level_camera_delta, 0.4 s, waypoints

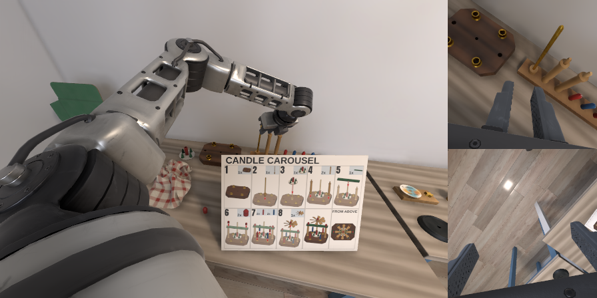R 391 72 -151, 0 100 0, -64 0 77, 110. L 160 316 531, -16 77 62, 97 0 24, 22. Base. Head 50 37. Camera 558, 0 61 80, 100 0 0

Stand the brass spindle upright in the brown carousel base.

R500500500 L513575596511530501500 B500500500
